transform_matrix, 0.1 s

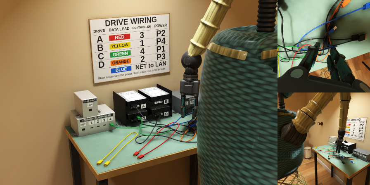R 560 -190 87, -9 11 -99, -78 -63 0, 33. Base. Camera -494 692 619, 82 -49 -30, -52 -85 -3
matrix: 0.626 -0.775 -0.086 0.560 -0.767 -0.632 0.108 -0.190 -0.138 -0.001 -0.990 0.087; gripper: 0.033
base: 0.000 0.000 0.000

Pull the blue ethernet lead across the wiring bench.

matrix: 0.625 -0.776 -0.087 0.561 -0.768 -0.631 0.108 -0.190 -0.138 -0.001 -0.990 0.088
base: 0.000 0.000 0.001
